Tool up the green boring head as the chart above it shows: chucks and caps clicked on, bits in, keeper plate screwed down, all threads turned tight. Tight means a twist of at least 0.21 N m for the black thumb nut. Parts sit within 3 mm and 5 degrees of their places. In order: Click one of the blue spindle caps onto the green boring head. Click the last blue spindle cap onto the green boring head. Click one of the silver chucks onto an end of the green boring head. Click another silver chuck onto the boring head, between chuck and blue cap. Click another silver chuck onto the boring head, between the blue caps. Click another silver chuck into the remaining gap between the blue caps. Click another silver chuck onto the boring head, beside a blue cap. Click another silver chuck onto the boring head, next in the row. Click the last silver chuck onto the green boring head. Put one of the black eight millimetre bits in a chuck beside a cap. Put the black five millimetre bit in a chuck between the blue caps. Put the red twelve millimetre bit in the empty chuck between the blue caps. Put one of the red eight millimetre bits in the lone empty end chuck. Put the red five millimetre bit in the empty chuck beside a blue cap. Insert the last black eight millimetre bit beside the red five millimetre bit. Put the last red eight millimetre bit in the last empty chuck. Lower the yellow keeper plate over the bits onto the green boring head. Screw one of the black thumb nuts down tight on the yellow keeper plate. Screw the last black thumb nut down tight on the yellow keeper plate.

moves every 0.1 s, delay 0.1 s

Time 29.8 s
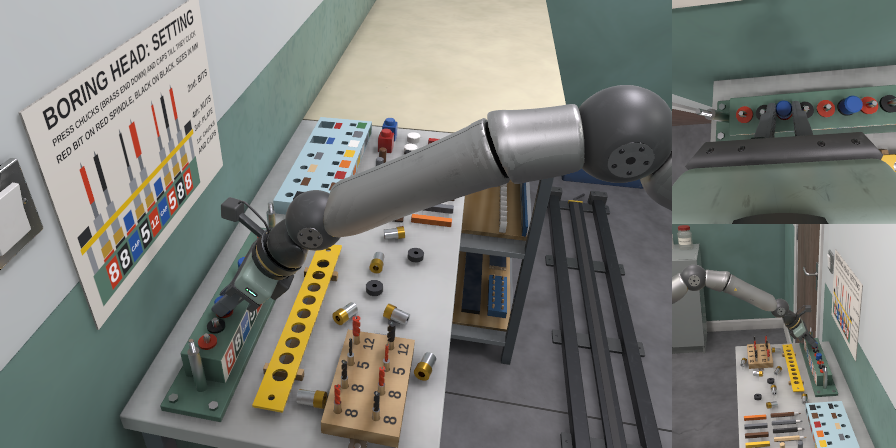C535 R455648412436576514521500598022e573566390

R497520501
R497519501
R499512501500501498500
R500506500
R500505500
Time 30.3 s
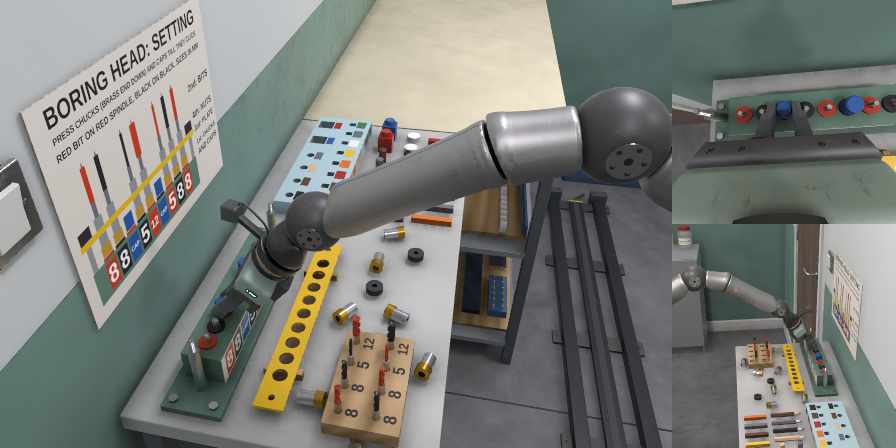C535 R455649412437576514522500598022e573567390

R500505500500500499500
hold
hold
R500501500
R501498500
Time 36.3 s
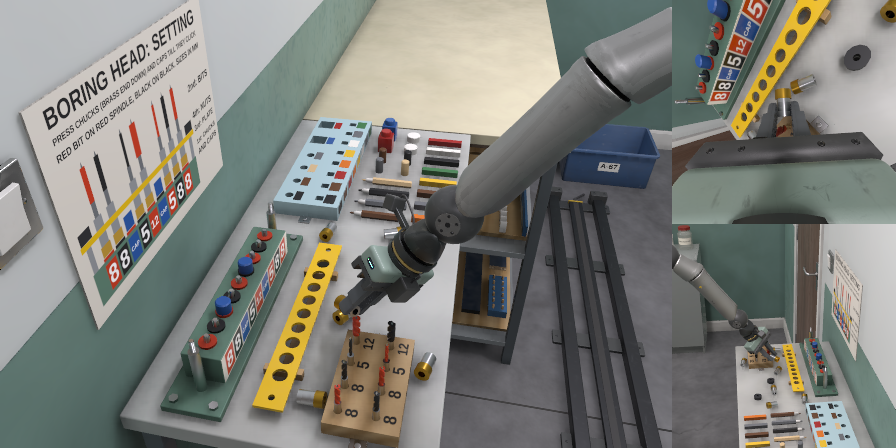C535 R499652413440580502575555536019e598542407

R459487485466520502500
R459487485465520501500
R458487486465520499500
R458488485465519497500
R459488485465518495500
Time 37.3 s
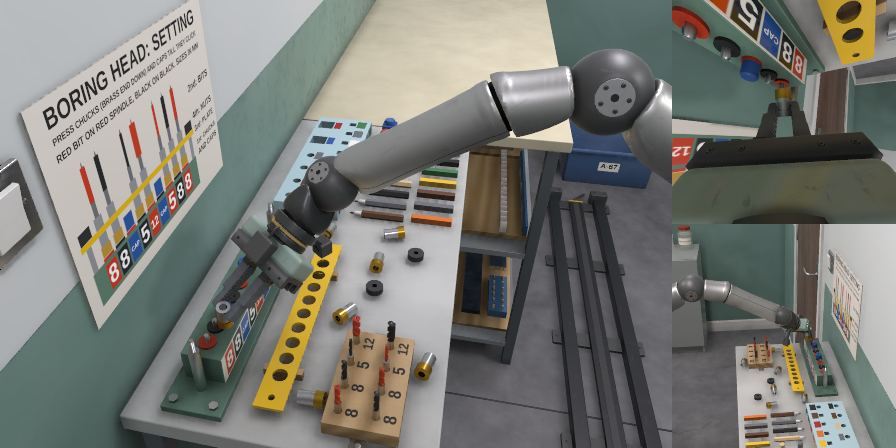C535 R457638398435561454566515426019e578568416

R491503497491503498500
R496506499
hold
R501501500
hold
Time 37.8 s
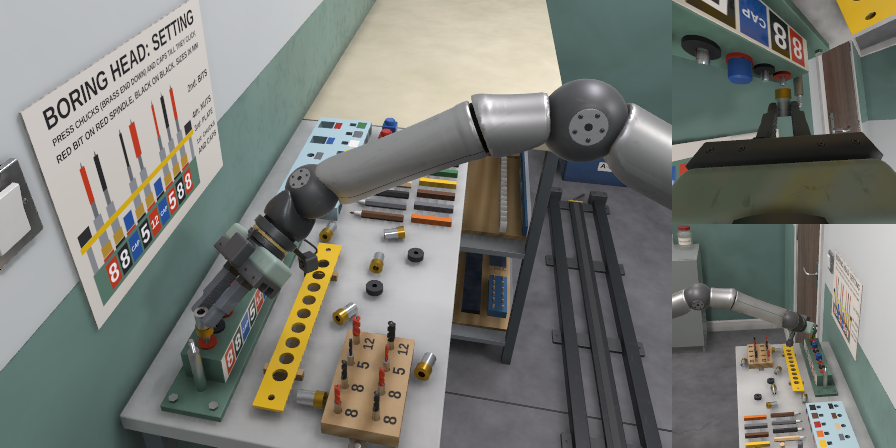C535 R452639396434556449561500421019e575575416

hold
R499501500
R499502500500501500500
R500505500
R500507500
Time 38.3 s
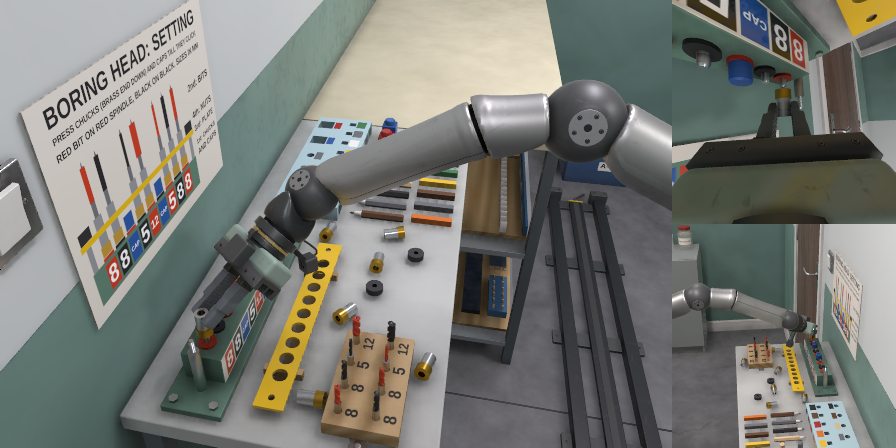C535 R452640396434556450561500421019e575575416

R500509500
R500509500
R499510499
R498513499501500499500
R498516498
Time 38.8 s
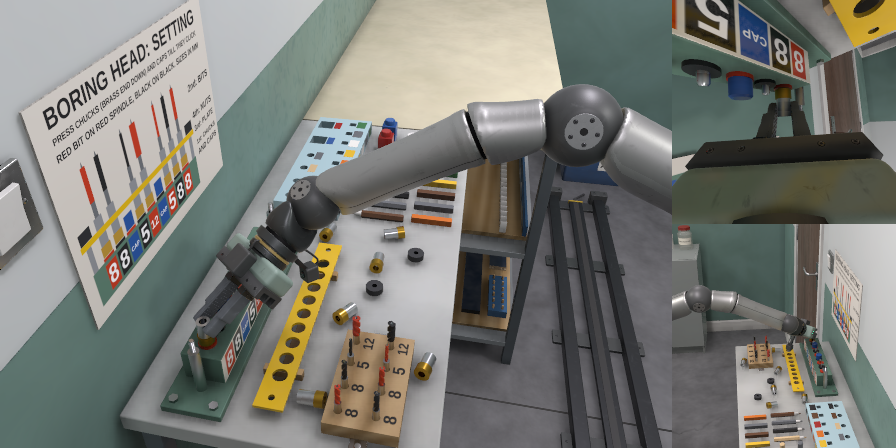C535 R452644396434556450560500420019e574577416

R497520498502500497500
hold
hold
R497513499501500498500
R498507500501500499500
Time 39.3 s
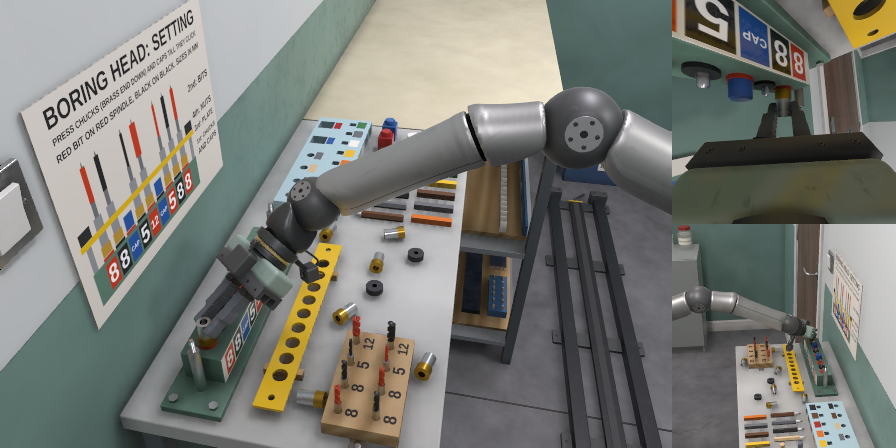C535 R452644396434556450561500421019e574578416

R498506500
hold
hold
R499502500
R499498500500500500500
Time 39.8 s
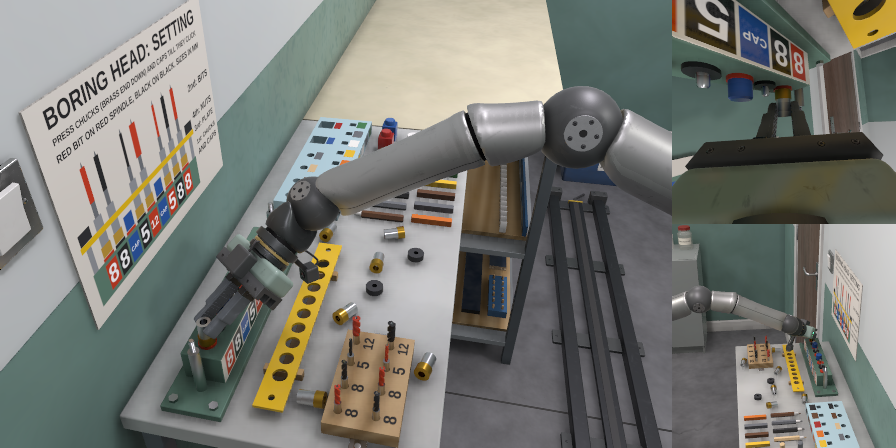C535 R452644396434556449561500421019e574578416

R499497500
hold
hold
R499497500500500500510
R499497500500500500505
hold
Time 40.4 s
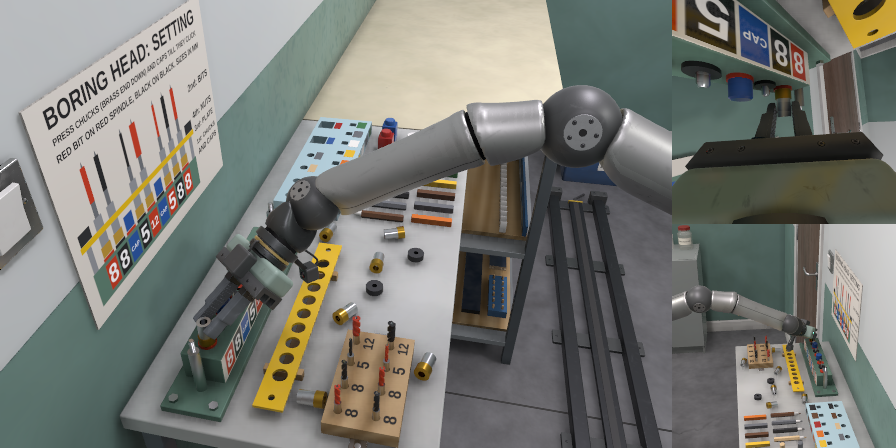C535 R452644396434556449561500421029e574577416

hold
hold
hold
R505496503
R510493507
R521493514501499499500
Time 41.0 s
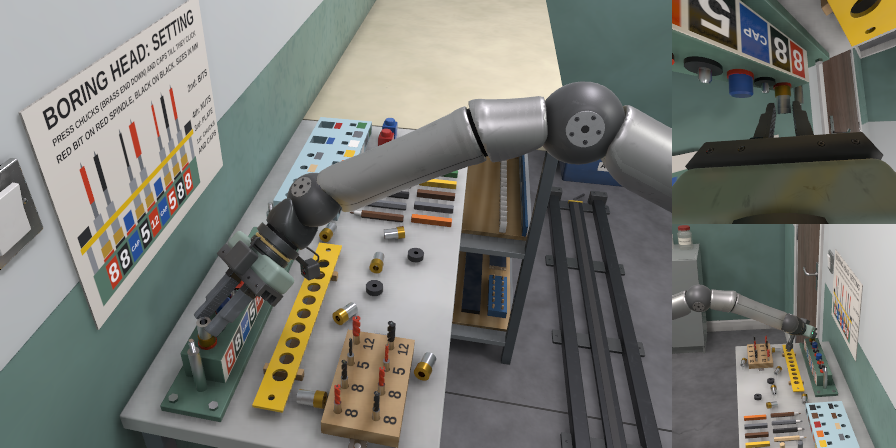C535 R454642398434556449561500421024e576575417

R531498520501498499509
R541504526501496499500
R546511529502495498500
R549514529502495497500e526486526
R550515529502495497500
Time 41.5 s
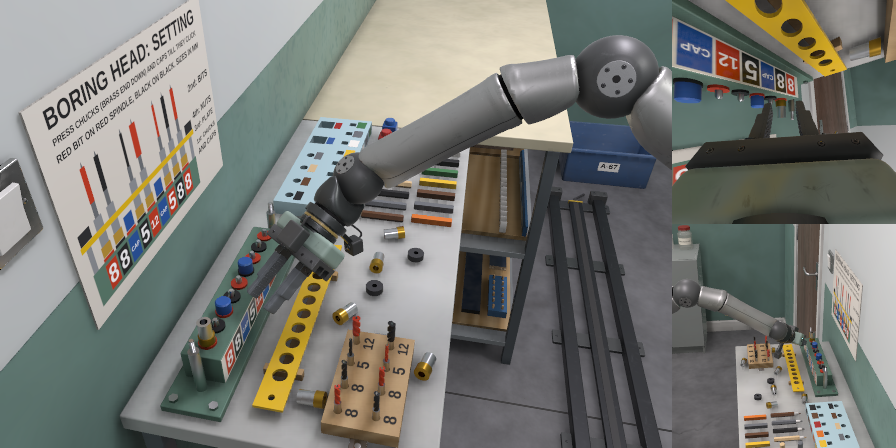C535 R473644410438559448565501424033e586566427

R550516530502494498500
R549516529501494498500
R548515528501495497500
R543513526501495498500
R531511518501496499500
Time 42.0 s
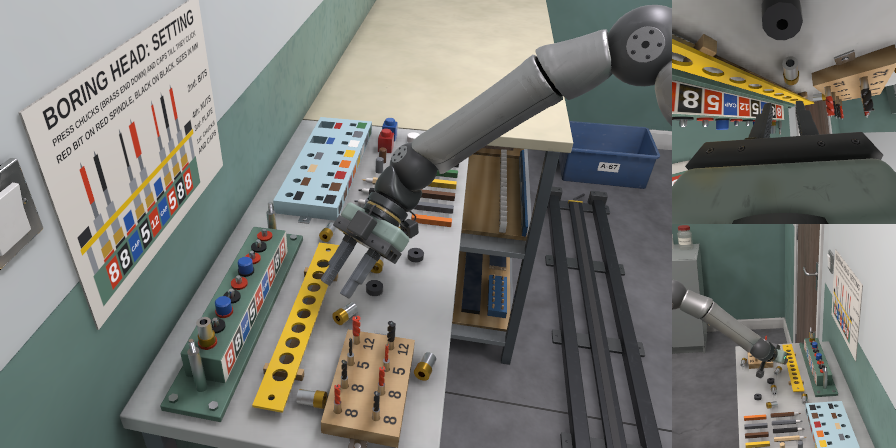C535 R500652426446563444572500431033e599561439

R519510510501497499500
R507508503
R501506500
hold
hold
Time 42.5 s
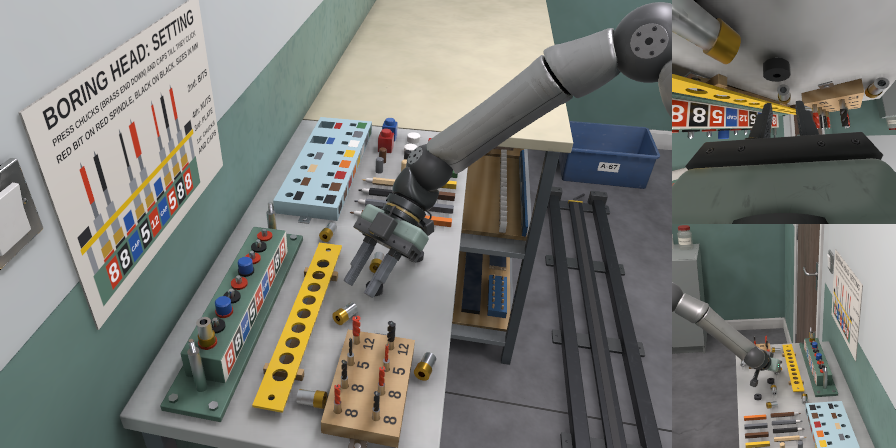C535 R507657430449564443575501434033e603561443

hold
R497505498
R494510496
R492514494
R493515493
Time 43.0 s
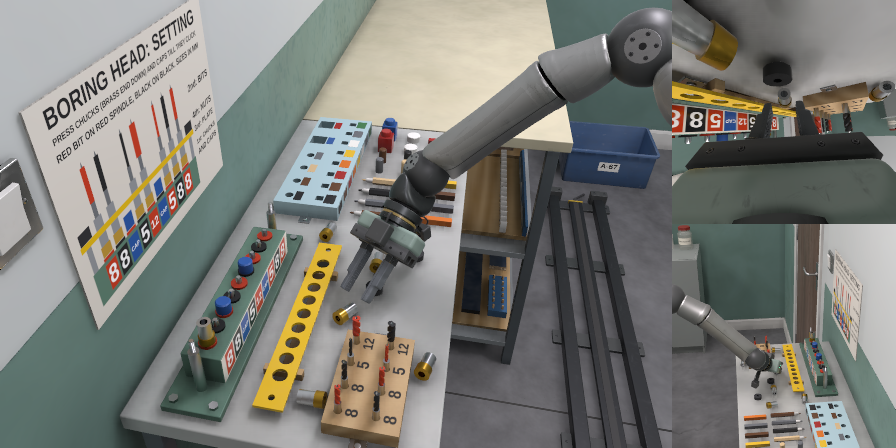C535 R505660428449564443575500434033e601564443

R495512493
R496508496499500500500
R498504498
hold
hold
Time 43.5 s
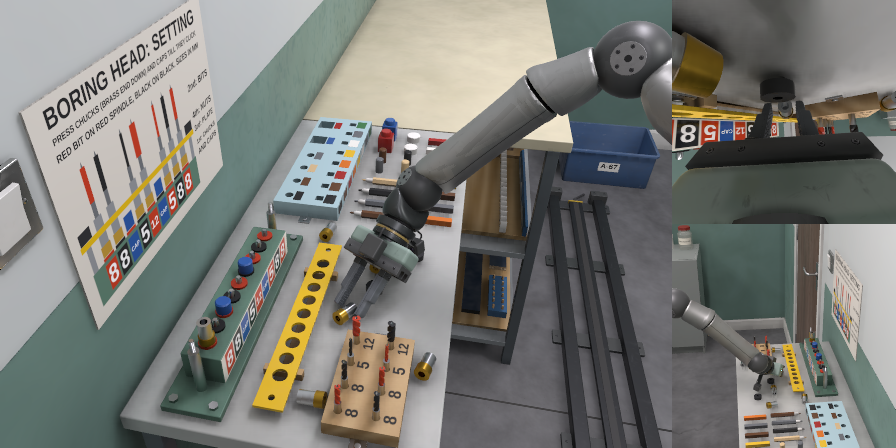C535 R503664426449563442575500434033e598567444

R500500501500500500467
hold
R500500500
hold
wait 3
R499493500501499501500
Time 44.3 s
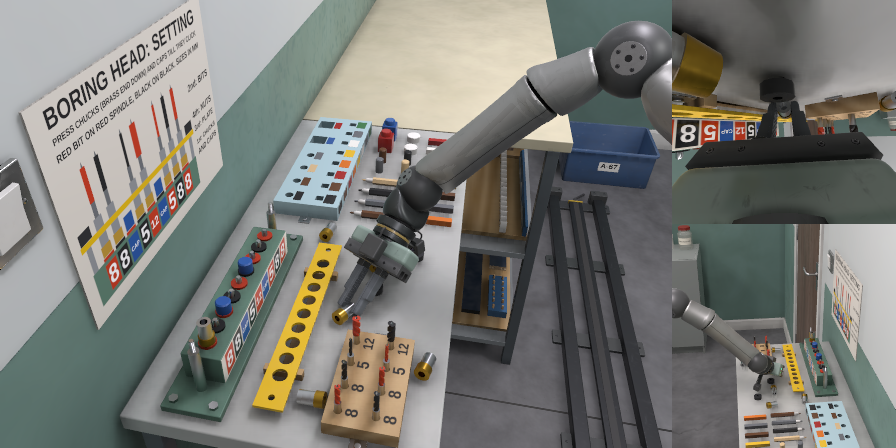C535 R503664426449563442575500434019e598567444

R498487499503498502500
R493482497507494506500
R488480495512488511500
R483482492517483516500
R479484491520480519500
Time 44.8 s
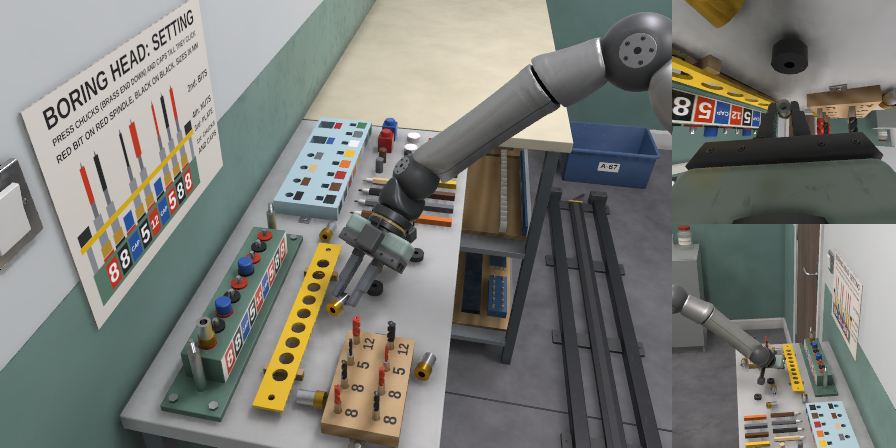C535 R500657425448565444580514442019e599563441

R478485491522478520500
R478486491523478520500
R477485490523478520500
R477486490524477519500
R478486490524477519500
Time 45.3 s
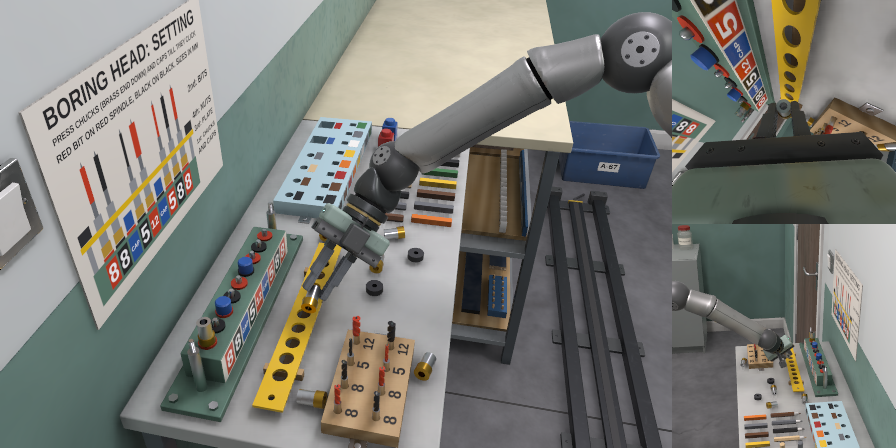C535 R487648419445567450578563499019e595563437

R478487490524477518500
R478489491524477518500
R477490490524477517500
R478490490524476517500
R478491490525476516500
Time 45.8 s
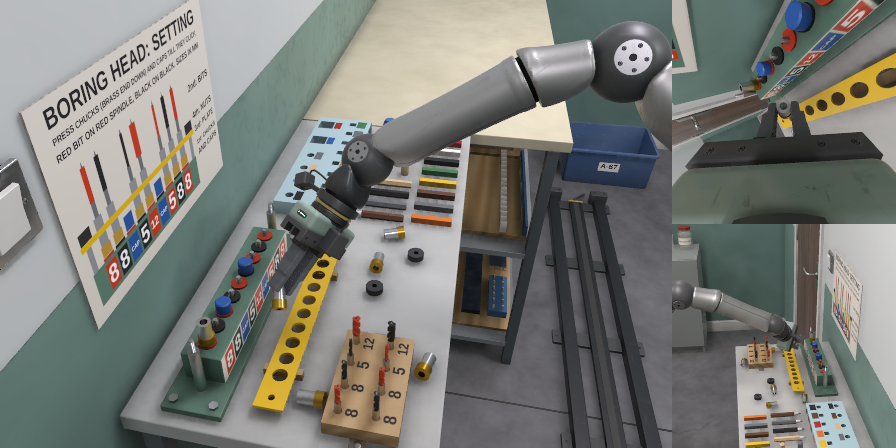C535 R474642413443570457540570559019e590565433

R478492491525476516500
R477493490525476515500
R477493491525477515500
R478493490525476515500
R479494490524477513500
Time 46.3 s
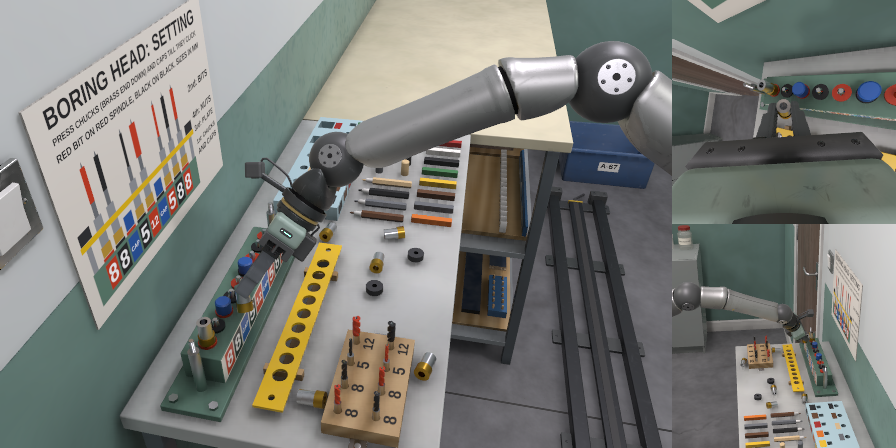C535 R463638409440571463492541591019e584569428

R480495492522479512500
R485499493517484509500
R491503496512490506500
R496505498506495503500
R499506499
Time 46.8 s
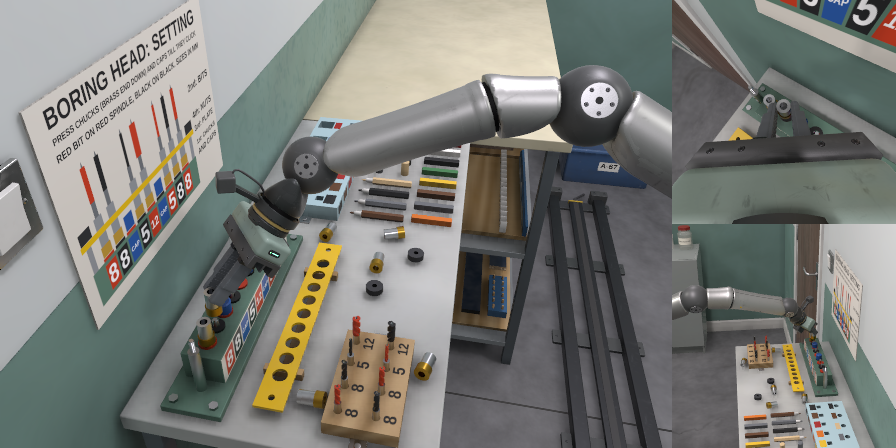C535 R454637404438572468456502590019e579574423

R500505500500499500500
hold
hold
R500499500
hold
R501501500499500499500
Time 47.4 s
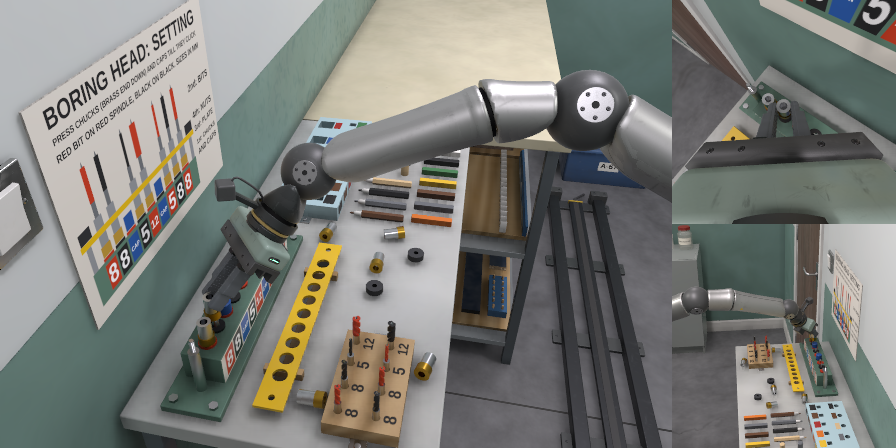C535 R454639404438572468454500589019e578575423

R501502500498500499500
R501505501498500499500
R501507501
R500508500
R500509500
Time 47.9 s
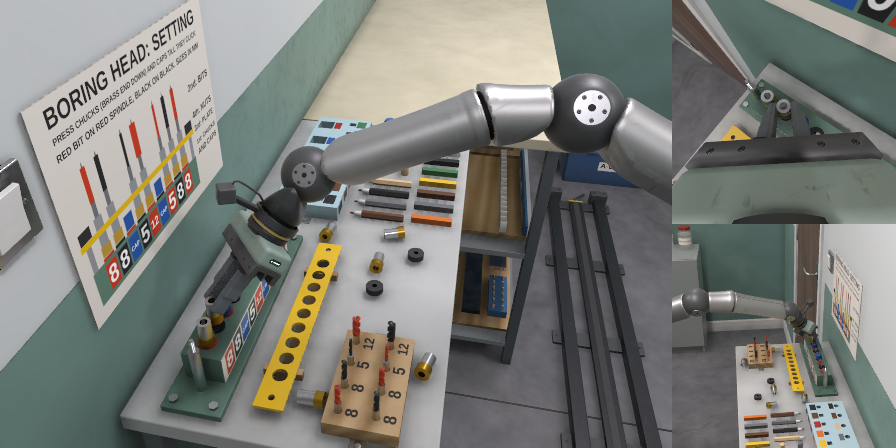C535 R454642404440572466454503589019e577577424

R499512499
R498514499501500499500
R498518499501500498500
R498521498
R498520499
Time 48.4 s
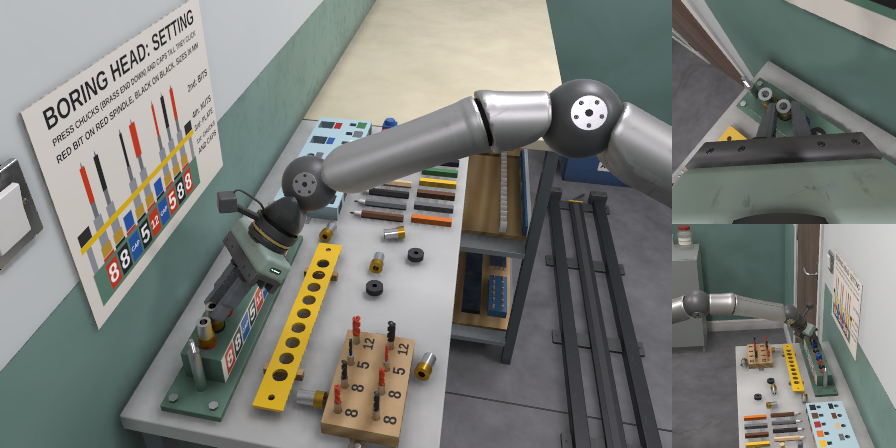C535 R454644404439572467454502589020e577579424

R498516499
R500509500
R500503500
R501501500499500498500
hold
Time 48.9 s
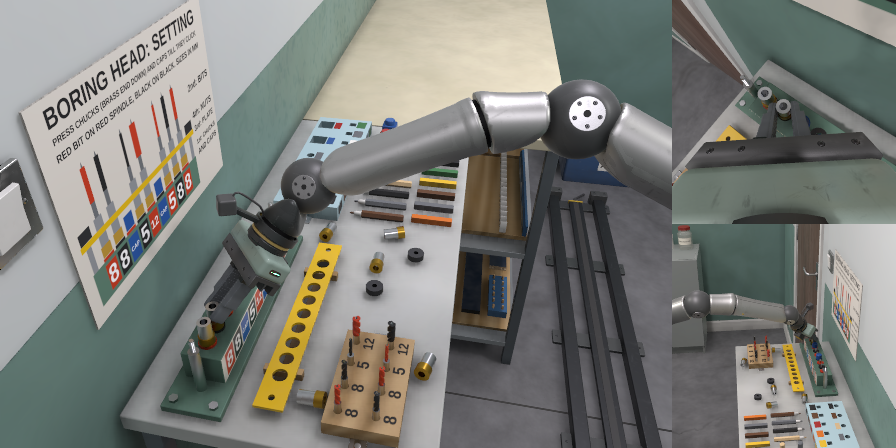C535 R454645404439572467453501588019e577579424

hold
R501499500
R502497501
hold
R502496501
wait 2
R502496501499501500510
R502496501499501500505
R502497501499500499500
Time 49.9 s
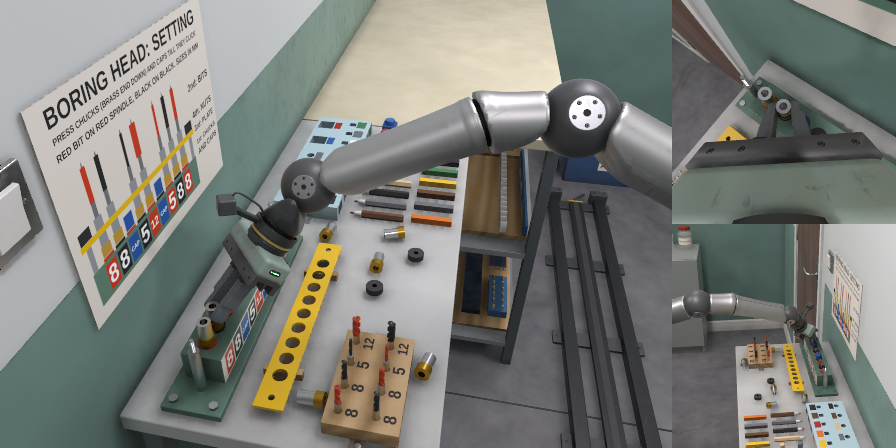C535 R454644404439572467454501589029e577578424

hold
hold
hold
hold
R503496502499501500500
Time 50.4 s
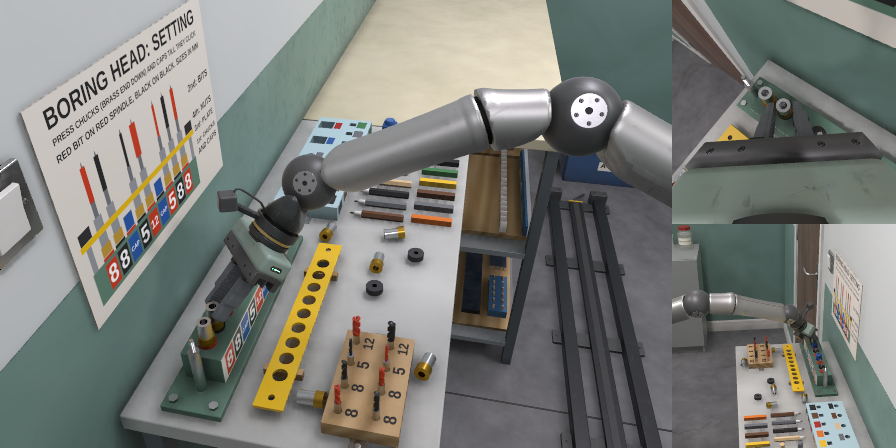C535 R454644404439572466454503589024e577578424

R508491505497502498500
R515490512492506495500
R522493518487510491509
R527499525482515486500
R530505528477518482500e515499522
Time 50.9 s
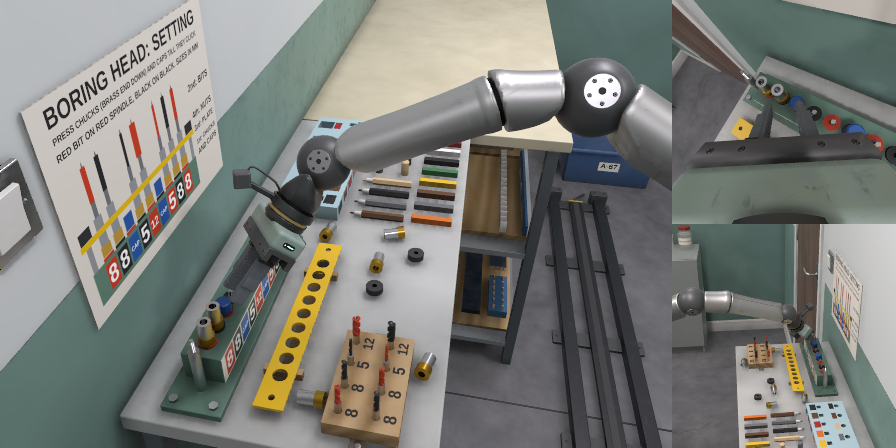C535 R462640411443573463466520592033e582574429

R531509530476520480500e514502522
R531509530477521479500e513502519
R531508529477521478500e511503516
R531509530478520477500
R531509530479520477500
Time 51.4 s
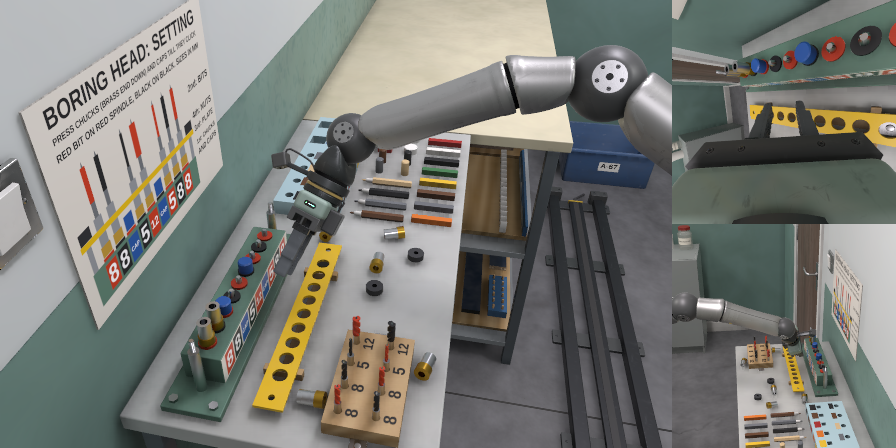C535 R479644427455574450518562576033e590573439

R531508529480521476500
R532508530481521475500
R531508530481520475500
R531509530482520474500
R531509530483519473500
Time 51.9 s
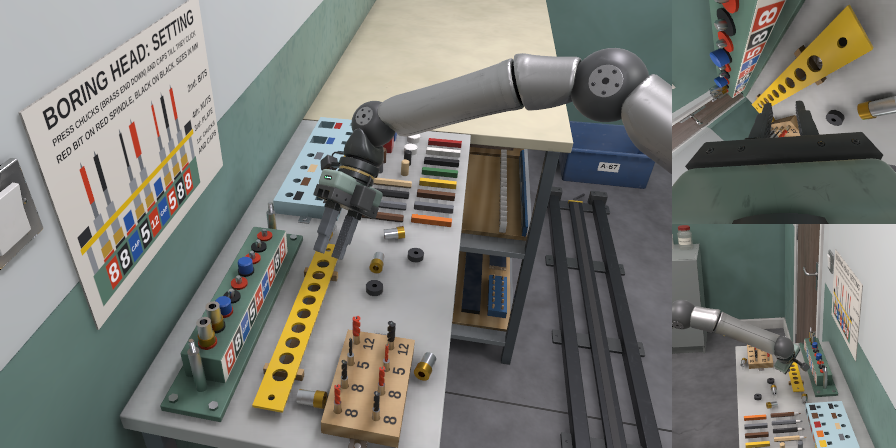C535 R496649444467571438571562533033e594577446

R531508530484519472500
R531508530485519472500
R530508528486518472500
R528508525488516474500
R520508518491512480500
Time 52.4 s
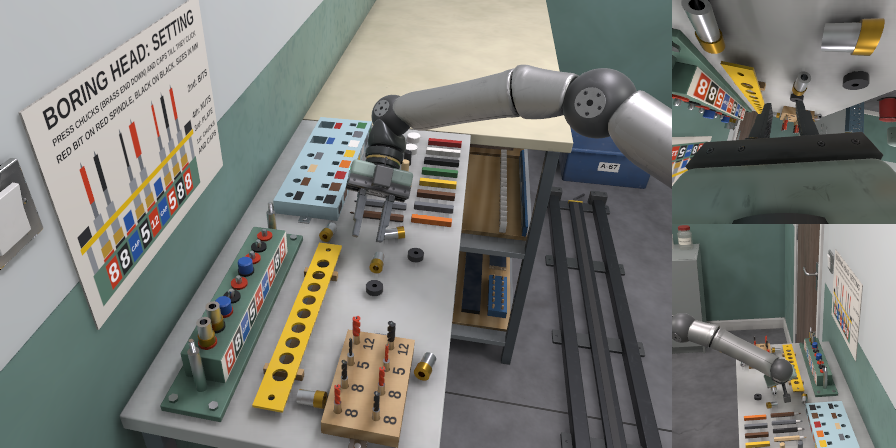C535 R513653460480566428598518490033e595586452

R513507510494507487500
R506507503497503493500
R501505499
hold
R500501499500500500500
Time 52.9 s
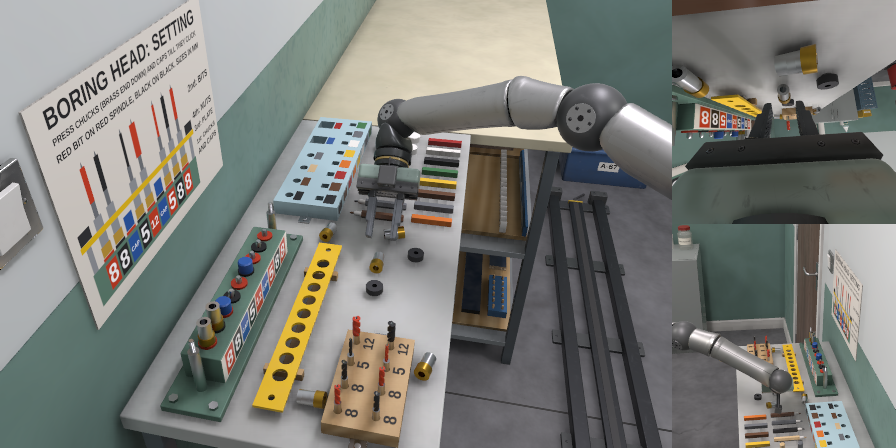C535 R518657464484564424598500480033e595593454

hold
hold
R499505498
R498509494
R497513491
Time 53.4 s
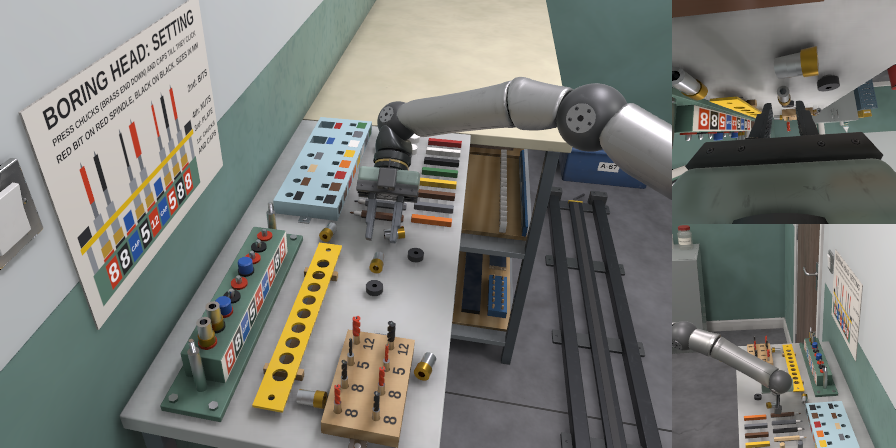C535 R517659462484563424598500479033e594593454

R497514490
R498513492
R499508495
R499504497
hold
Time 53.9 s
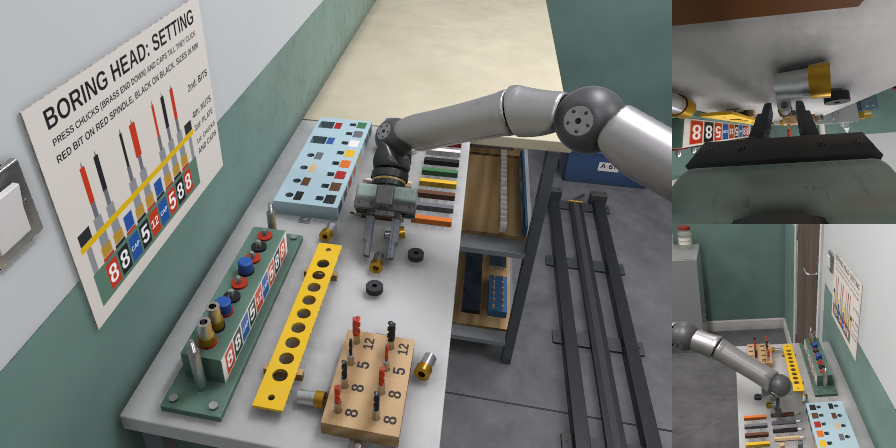C535 R517664459484563424598500479033e594594453

hold
R500500500500500500467
hold
hold
hold
hold
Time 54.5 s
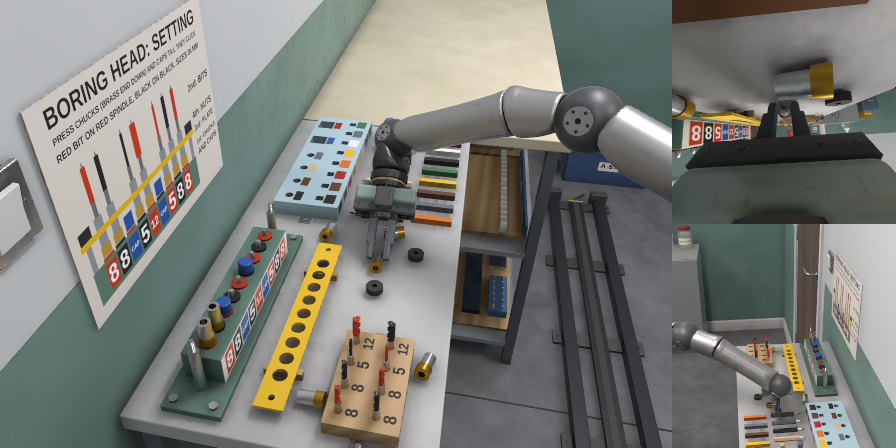C535 R516664459484563424598500479019e594594453

hold
R499493500501500500500
R496486497504500501500
R486481491511498504500
R476480484519496507500
R466481478528494509500
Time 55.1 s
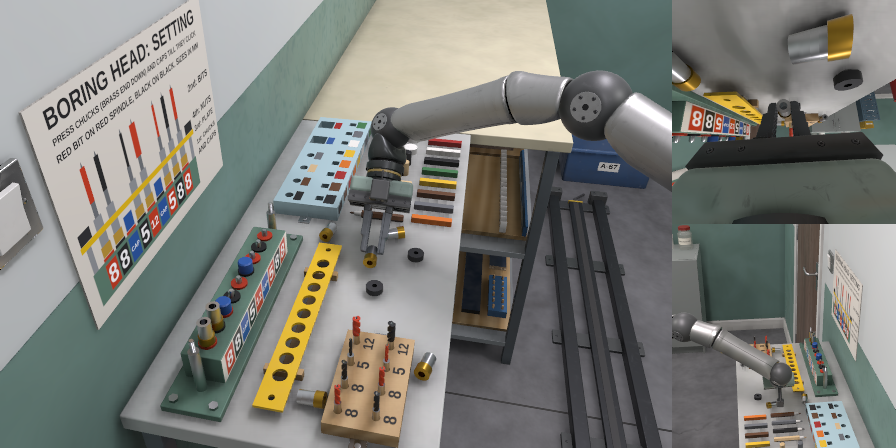C535 R512658456483571432598506482019e593587451

R459482474534493510500
R455483471537492509500
R455483471537491508500e482468443
R455482472537490506500e480480440
R454482472538490505500e477490434
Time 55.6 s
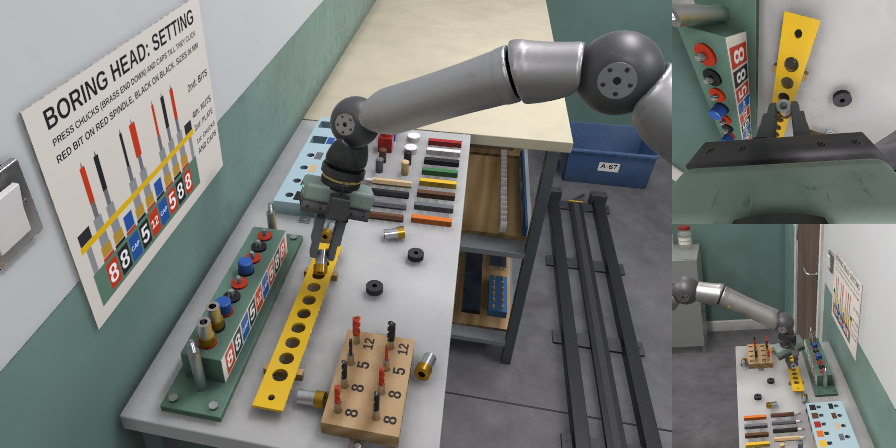C535 R487648440474596491596527513019e583562418

R454482471538491503500
R454482471538491501500
R455483472538491500500
R459484473535492499500
R469489479527495499500
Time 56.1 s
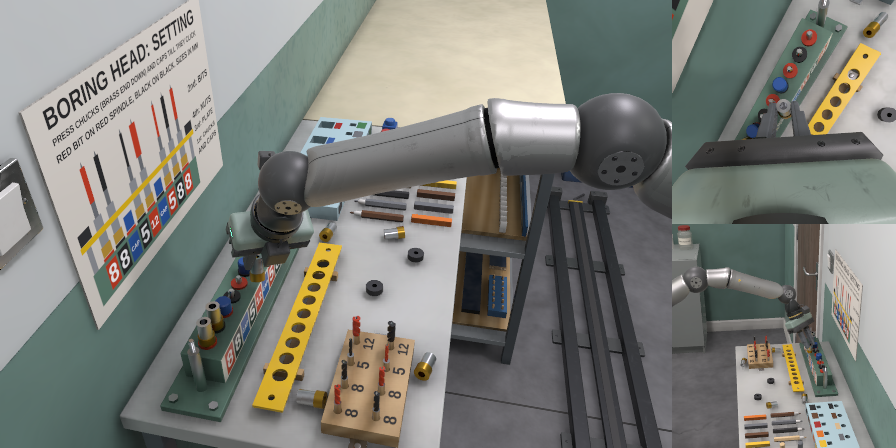C535 R465639425469584544590511541019e572568389

R479497487518497499500
R490503494510499499500
R496506498
R499504500
hold
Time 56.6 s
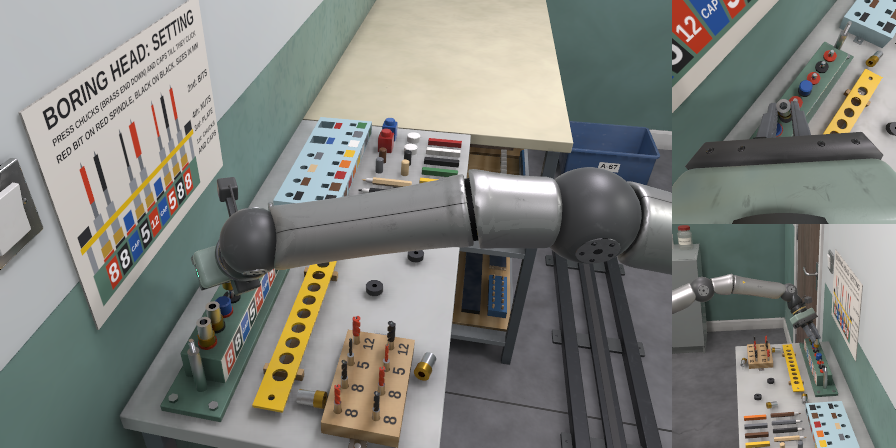C535 R457639420468572562589500546019e565584378

hold
hold
R501502499500500502500
R501504499499500503500
R501505499
R500507500
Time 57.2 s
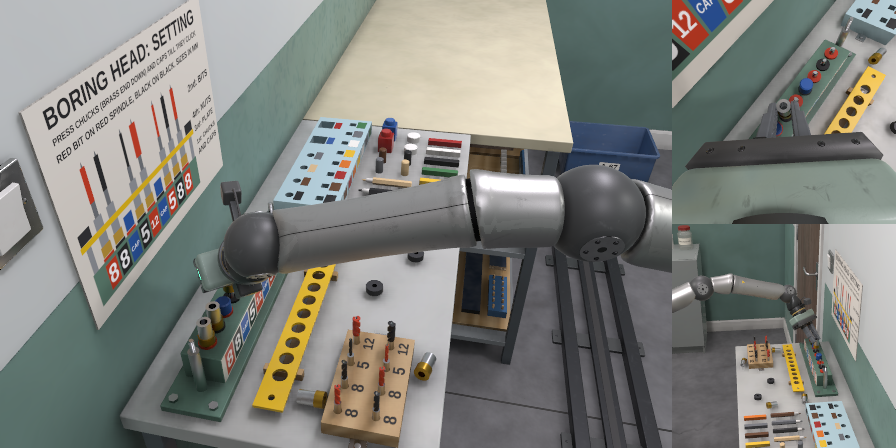C535 R458640420467572561589502546019e566582377

R500508500
R500509501
R500512502
R499515502499500499500
R499519502498500498500
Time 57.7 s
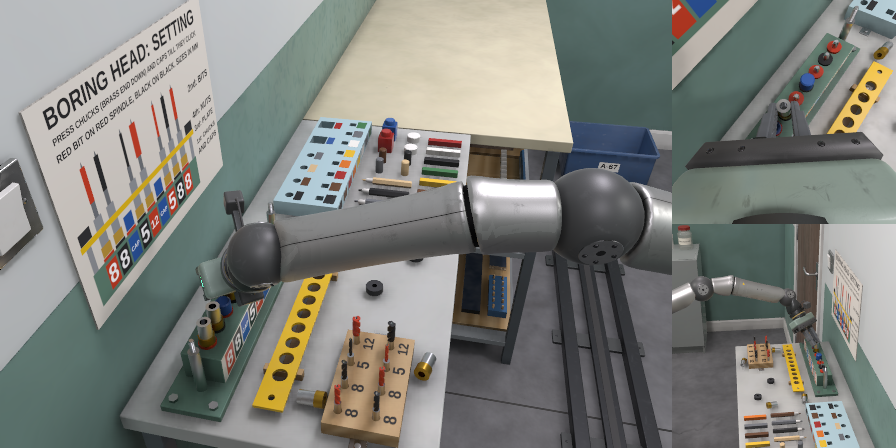C535 R458643420466571561589503546019e566583377

R499523503
R499521502
R499516502497500499500
R500507501497500500500
R500501500498500500500
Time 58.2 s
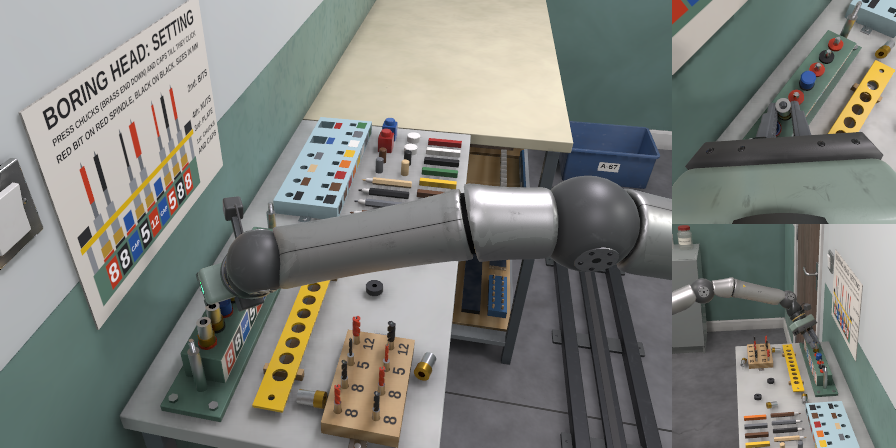C535 R457646420467571561589502546019e565585377

R500500500
hold
hold
R501499499
R501498499500500501500
R501497499
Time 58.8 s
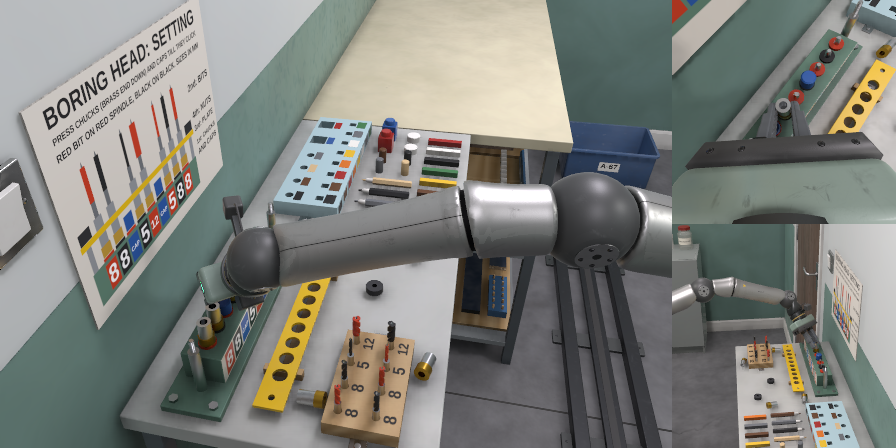C535 R457646420467572561589501546019e565584377

hold
hold
R501497499500501501510
R501497499500501501505
hold
hold
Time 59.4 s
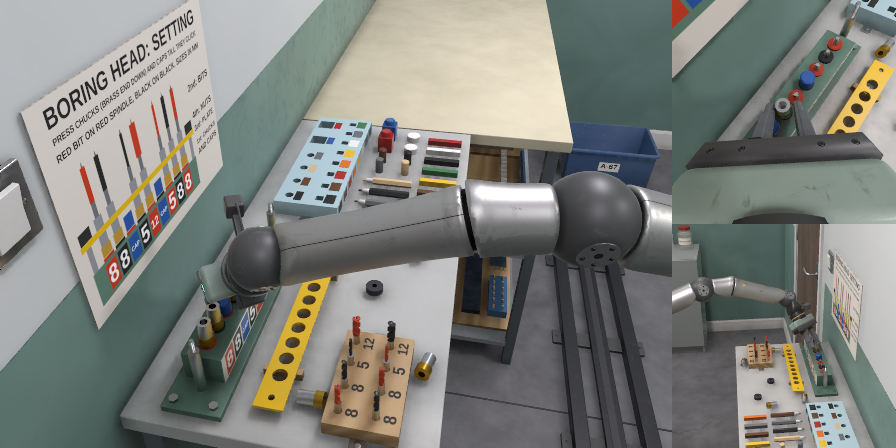C535 R458645420467572561589502546024e565584377

hold
hold
R501495497
R503489495
R507485496498502501500
R512485501495506502509
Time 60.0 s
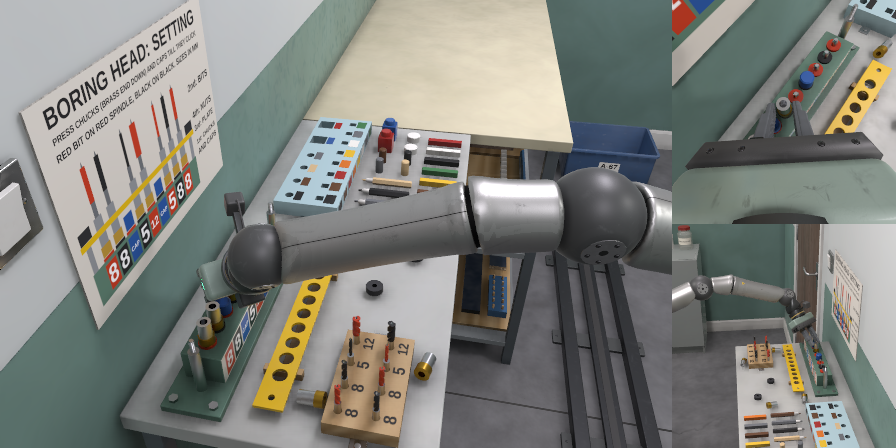C535 R459642419467572561589503546024e567580376

R520491512490513504500
R527499524485520505500
R533504534482526505500
R537505537481530505500
R539506537482533504500
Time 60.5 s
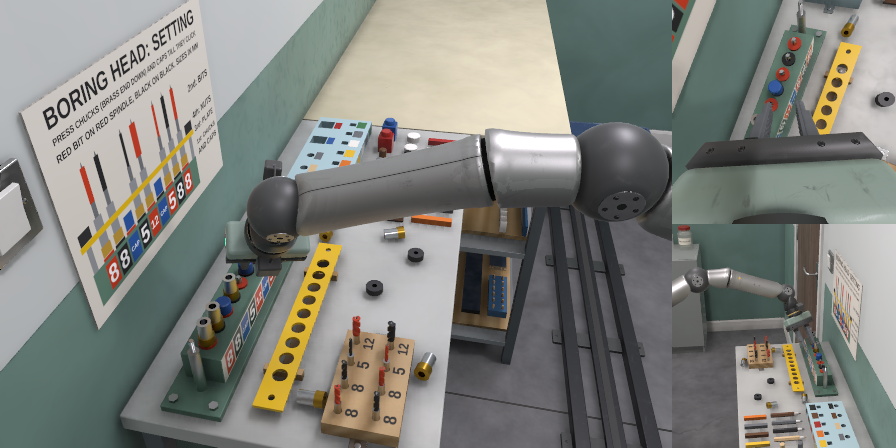C535 R470639428478582553597516516033e570571382

R538507537484534503500
R538508538486534502500
R538509538487534500500
R538511538489535498500
R538513537491536497500
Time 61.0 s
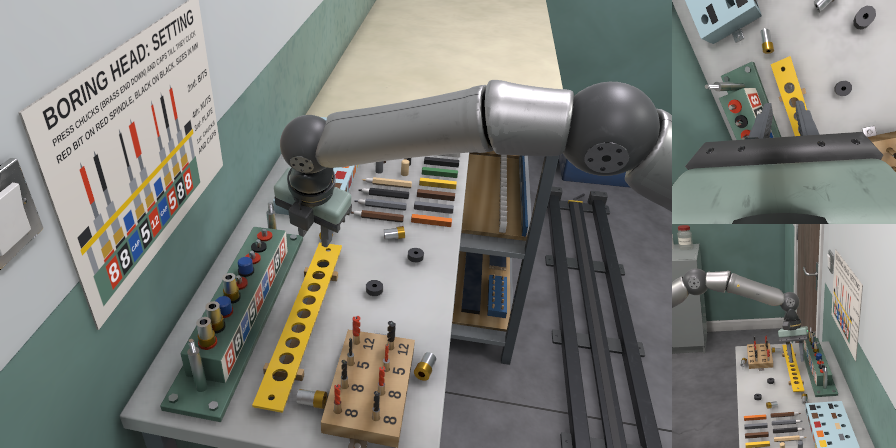C535 R494644451504595531581515443033e573570401

R538513537493536495500
R538513538495536494500
R536515536497534493500
R533514532498531492500
R525513524499523493500
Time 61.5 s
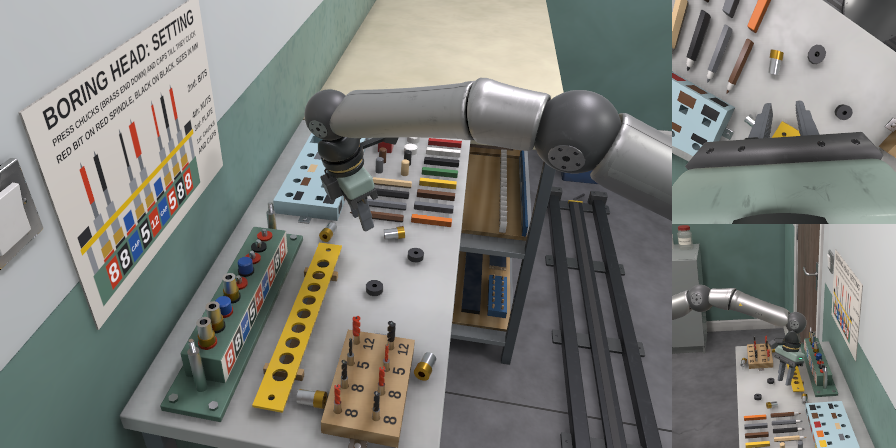C535 R512651470526596512534503406033e573579415

R517512516500515495500
R509509507500507498500
R504507503500502499500
R501503500
R500502500
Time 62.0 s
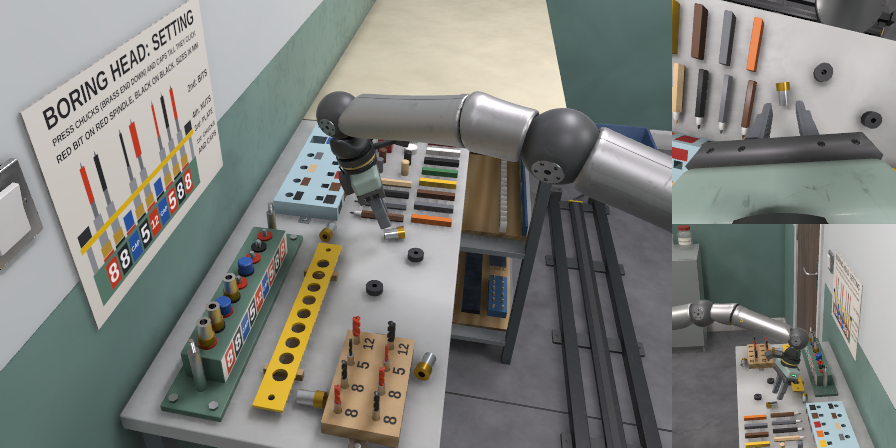C535 R520656477535594503508500400033e573589424

hold
hold
hold
hold
R500505500500499500500
R501511501
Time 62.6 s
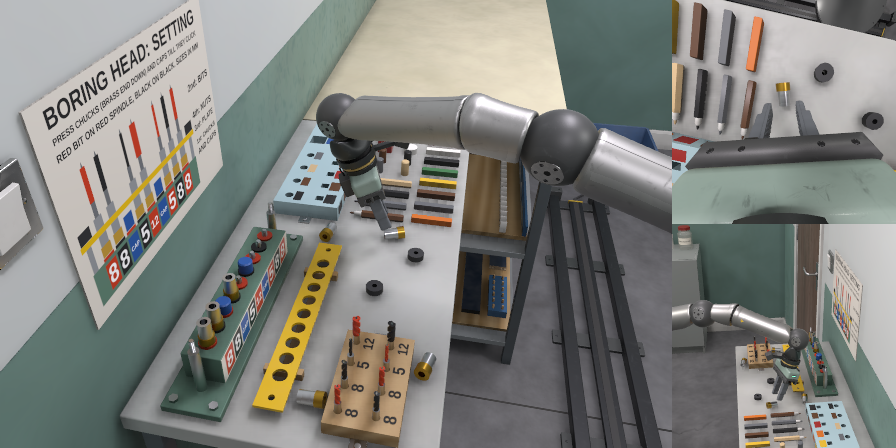C535 R520657477535594503509500400033e573589424

R503516501500499501500
R504518501
R504514500
R502510500
R501504500
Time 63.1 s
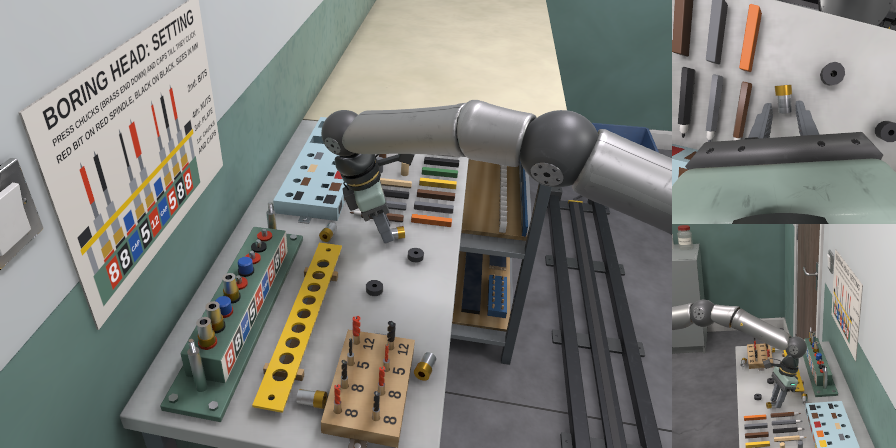C535 R522665478534594503510500401033e572589423

hold
hold
R500500500500500500467
hold
hold
